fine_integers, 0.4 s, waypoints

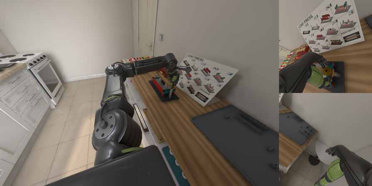R 280 -285 365, 0 0 -100, 100 0 0, 96, tips 15 -12 123, 21 106 124, 4 106 125, -12 107 122, -28 104 102. L 464 544 134, -1 1 -100, -87 -50 0, 36, tips 15 -21 125, 24 -72 126, 6 -72 126, -10 -40 64, -22 -39 59. Base. Head 71 37. Camera 48 83 497, 26 75 -61, 94 -33 0
27985,-28520,36543,22214,22209,-35,9600,1499,-1212,12304,2109,10574,12420,400,10639,12530,-1250,10677,12160,-2810,10441,10219,46376,54446,13443,-27164,15762,133,3615,1531,-2109,12462,2417,-7234,12572,581,-7214,12554,-1007,-4014,6415,-2182,-3932,5853,0,0,0,12369,6495

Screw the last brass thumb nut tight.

28011,-28527,36533,22224,22220,-31,9600,1492,-1200,12307,2112,10562,12425,393,10631,12533,-1256,10666,12164,-2816,10434,10224,46429,54453,13439,-31243,2720,12,3661,1501,-2059,12462,2418,-7267,12574,579,-7233,12560,-1008,-4017,6553,-2084,-3937,5939,-3,-1,3,12364,6495
